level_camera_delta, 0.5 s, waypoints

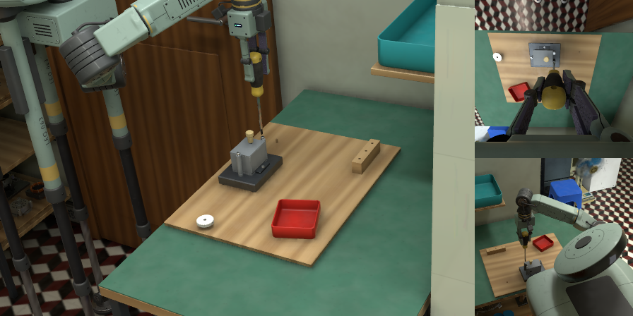R -48 740 1576, 0 100 0, 51 0 86, 31. Base. Camera 1008, -6 52 85, 99 11 0

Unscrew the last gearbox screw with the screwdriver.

R502499500500639500469 B500500500
